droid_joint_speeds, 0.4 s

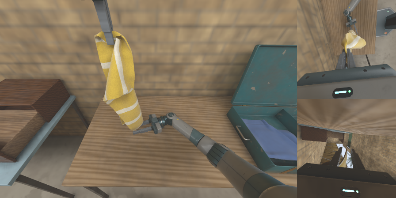R joints 37 16 -53 65 -52 70 -98, 546 93 92, -29 96 -6, -96 -29 0, 37. L joints 131 29 -91 94 116 -101 -23, 561 129 617, 21 0 -98, -98 0 -21, 7. Torso joints 772. Base. Head 0 42. Camera 140 0 724, 74 0 -67, 0 -100 0

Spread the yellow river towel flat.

[0.00, 0.00, 0.00, 0.00, 0.00, 0.00, 0.00, 0.79, 0.00, 0.00, 0.00, 0.00, 0.00, 0.00, 0.00, 0.95, 0.000, 0.000, 0.000, 0.000, 0.00, 0.00]
